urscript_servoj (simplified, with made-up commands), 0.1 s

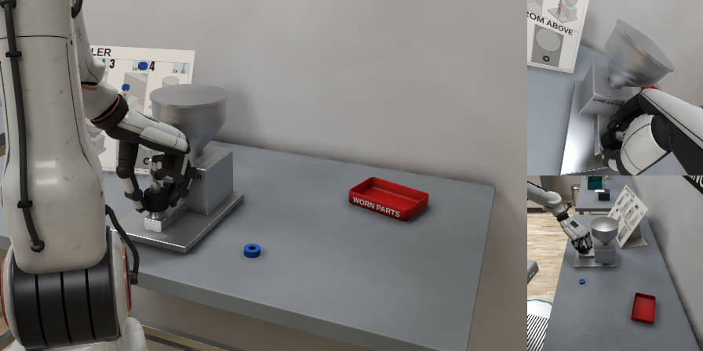R joints -53 -2 129 -63 55 84, 423 290 79, 0 -1 -100, 97 -23 0, 35, tips 22 38 176, 34 94 178, 9 95 178, -15 60 80, -31 59 73. Torso joints 465. Base. Camera -225 -498 566, 71 58 -40, 64 -77 1
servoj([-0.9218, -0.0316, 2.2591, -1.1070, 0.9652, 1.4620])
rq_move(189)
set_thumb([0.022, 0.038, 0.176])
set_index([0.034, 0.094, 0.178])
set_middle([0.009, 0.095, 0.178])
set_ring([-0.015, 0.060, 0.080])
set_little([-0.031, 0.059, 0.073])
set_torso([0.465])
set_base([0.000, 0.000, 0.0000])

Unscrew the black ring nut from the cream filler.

servoj([-0.9191, -0.0360, 2.2658, -1.1066, 0.9559, 1.4603])
rq_move(217)
set_thumb([0.021, 0.044, 0.175])
set_index([0.033, 0.090, 0.176])
set_middle([0.009, 0.092, 0.176])
set_little([-0.030, 0.059, 0.073])
